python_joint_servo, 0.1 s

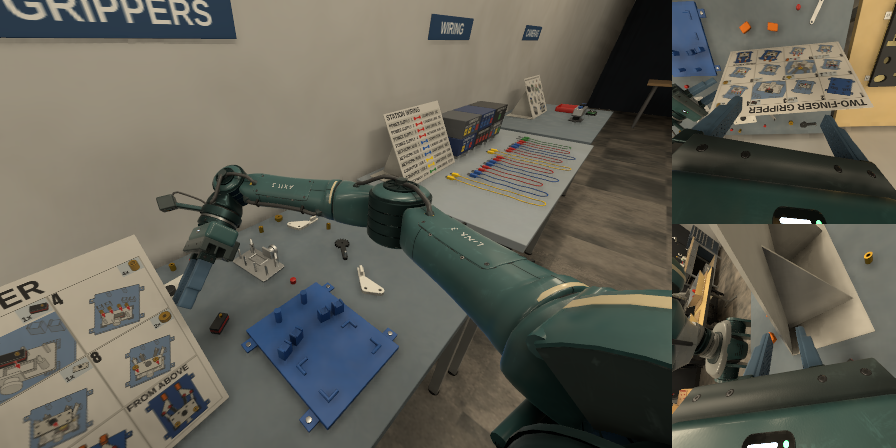R joints 83 16 -86 56 -40 90 -56, 481 11 158, -55 63 -55, 82 27 -50, 34. L joints 125 44 -86 94 -61 115 -123, 403 216 389, 0 0 -100, 0 100 0, 110. Torso joints 348. Base. Head -31 34. Camera 106 -45 496, 72 -42 -55, -51 -86 0
right.servo_j([1.449, 0.280, -1.505, 0.973, -0.702, 1.570, -0.969])
right.gripper.move(0.034)
left.servo_j([2.183, 0.772, -1.503, 1.635, -1.063, 2.012, -2.146])
left.gripper.move(0.110)
torso.move(0.348)
base.move(0.000, 0.000, 0.000)
head.move(-0.534, 0.588)

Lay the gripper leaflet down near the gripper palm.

right.servo_j([1.438, 0.281, -1.508, 0.998, -0.708, 1.546, -0.963])
